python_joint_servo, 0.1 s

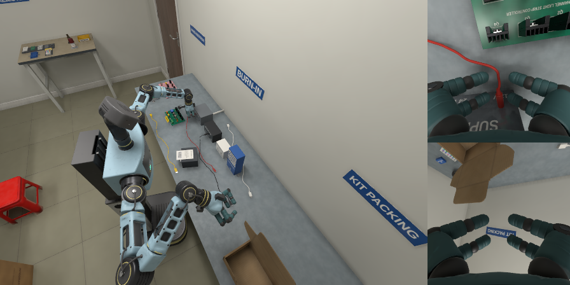R joints 73 92 -39 133 66 -86 -42, 464 -386 393, 77 -28 -58, 24 96 -14, 25, tips 19 -20 109, 19 20 109, -19 20 109, -19 -20 109. L joints 77 84 -98 77 93 -69 -92, 406 572 31, 0 0 -100, -10 100 0, 26, tips 19 21 109, 19 -21 109, -19 -21 109, -19 21 109. Torso joints 684. Base. Camera 311 -620 1146, 16 61 -78, 97 -23 2
right.servo_j([1.266, 1.597, -0.684, 2.328, 1.146, -1.503, -0.731])
right.gripper.move(0.025)
right.move_thumb(0.019, -0.020, 0.109)
right.move_index(0.019, 0.020, 0.109)
right.move_middle(-0.019, 0.020, 0.109)
right.move_ring(-0.019, -0.020, 0.109)
left.servo_j([1.352, 1.466, -1.710, 1.344, 1.626, -1.213, -1.601])
left.gripper.move(0.026)
left.move_thumb(0.019, 0.021, 0.109)
left.move_index(0.019, -0.021, 0.109)
left.move_middle(-0.019, -0.021, 0.109)
left.move_ring(-0.019, 0.021, 0.109)
torso.move(0.684)
base.move(0.000, 0.000, 0.000)

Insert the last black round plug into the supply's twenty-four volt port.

right.servo_j([1.267, 1.601, -0.684, 2.330, 1.148, -1.501, -0.730])
right.move_thumb(0.019, -0.020, 0.108)
right.move_ring(-0.019, -0.021, 0.109)
left.servo_j([1.404, 1.613, -1.649, 1.532, 1.590, -1.235, -1.586])
left.move_index(0.019, -0.022, 0.109)
